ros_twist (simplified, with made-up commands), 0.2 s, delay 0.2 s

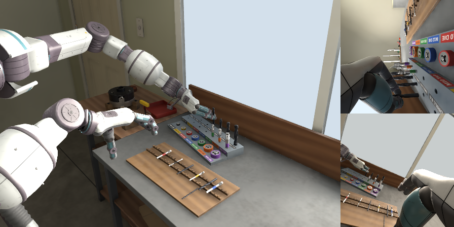R 578 162 282, 12 38 -92, 58 72 37, 119, tips 21 -14 152, 30 130 154, 6 130 154. L 653 740 109, 82 31 -48, -44 88 -20, 0, tips 21 -45 153, 25 -68 155, 9 -56 79. Base. Camera 1068 -556 790, -40 81 -44, 91 42 -5

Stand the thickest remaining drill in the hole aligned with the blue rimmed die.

right_twist: {linear: {x: 0.000, y: 0.000, z: 0.000}, angular: {x: 0.00, y: 0.00, z: 0.00}}
right_gripper: {position: 0.119}
right_thumb: {thumb_x: 0.000, thumb_y: 0.000, thumb_z: 0.000}
right_index: {index_x: 0.000, index_y: 0.000, index_z: 0.000}
right_middle: {middle_x: 0.000, middle_y: 0.000, middle_z: 0.000}
left_twist: {linear: {x: 0.004, y: 0.000, z: -0.015}, angular: {x: -0.01, y: 0.04, z: 0.00}}
left_gripper: {position: 0.000}
left_thumb: {thumb_x: 0.000, thumb_y: 0.000, thumb_z: 0.000}
left_index: {index_x: 0.000, index_y: 0.000, index_z: 0.000}
left_middle: {middle_x: 0.000, middle_y: 0.000, middle_z: 0.000}
cmd_vel: {linear: {x: 0.000, y: 0.000}, angular: {z: 0.00}}
